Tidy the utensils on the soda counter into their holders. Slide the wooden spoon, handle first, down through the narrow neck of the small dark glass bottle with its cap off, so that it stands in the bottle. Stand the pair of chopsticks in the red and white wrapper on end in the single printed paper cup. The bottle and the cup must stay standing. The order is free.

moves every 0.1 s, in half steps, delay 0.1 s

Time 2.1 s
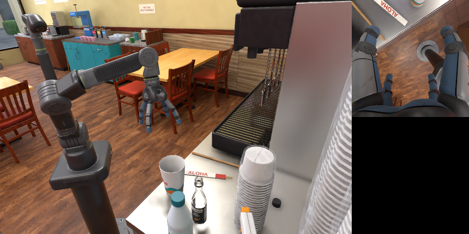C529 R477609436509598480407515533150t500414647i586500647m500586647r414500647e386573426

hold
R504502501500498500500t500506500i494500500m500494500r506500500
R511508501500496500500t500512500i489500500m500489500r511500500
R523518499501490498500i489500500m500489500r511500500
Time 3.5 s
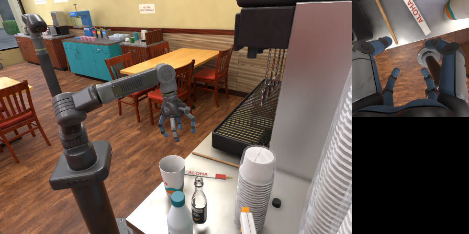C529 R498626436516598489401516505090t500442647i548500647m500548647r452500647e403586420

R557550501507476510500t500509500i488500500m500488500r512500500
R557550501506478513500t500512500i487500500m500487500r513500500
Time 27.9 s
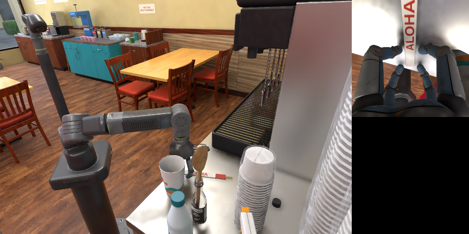C529 R498656414499600500415500447053t500465647i534500646m500535647r465500646e407598411

hold
Rt500505500i496500500m500495500r505500500
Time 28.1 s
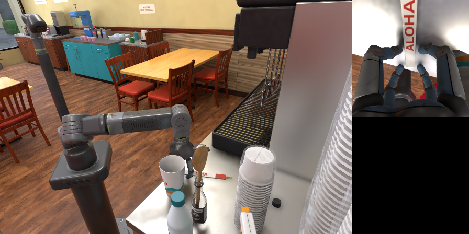C529 R498656414500600500415500447053t500465647i534500646m500535647r465500646e407598411

hold
Rt500505500i495500500
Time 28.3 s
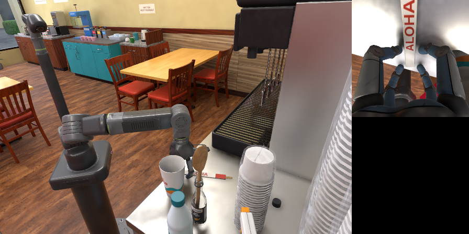C529 R498656414500600500415500447050t500467647i533500646m500533647r467500647e407598411

Rt500505500i496500500m500495500r505500500
Rt500505500i496500500m500495500r505500500
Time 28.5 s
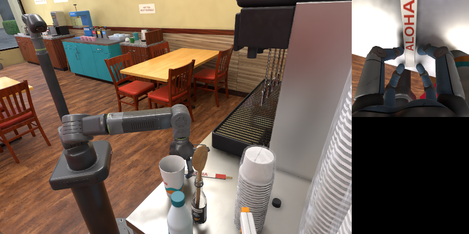C529 R498656414500600500415500447044t500470647i531500646m500530647r470500646e407598411

Rt500505500i496500500m500495500r505500500
Rt500505500i496500500m500495500r505500500
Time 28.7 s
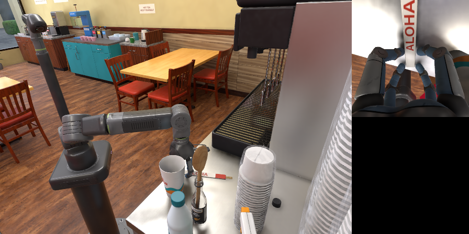C529 R498656414500600500415500447038t500473647i528500646m500528647r473500647e407598411

Rt500505500i496500500m500495500r505500500
Rt500500499i501500500m499500500r505500500
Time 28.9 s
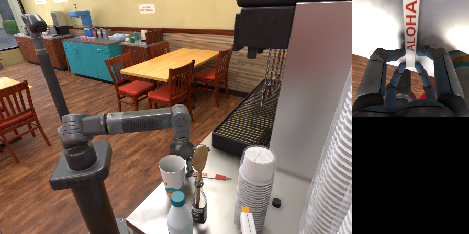C529 R498656414500600500415500447035t500475647i527500647m500526647r475500647e407598411

R500504500t500503499i497500499m500496499r503500499
Rt500506497i492500496m499491496r507501496
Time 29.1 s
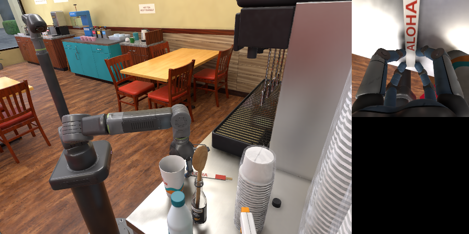C529 R498656414500600500415500447034t500476647i527500647m500526647r476500647e407598411

Rr506501497
Ri493499497
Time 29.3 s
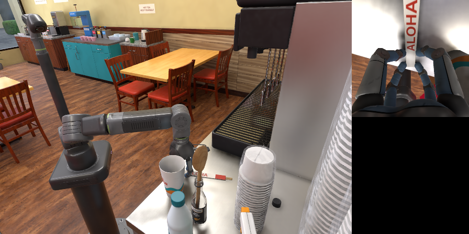C529 R498656414500600500415500447030t500477646i524501645m501524646r478499646e407598411

Ri495498499m498494498
Rm499494498r505501498
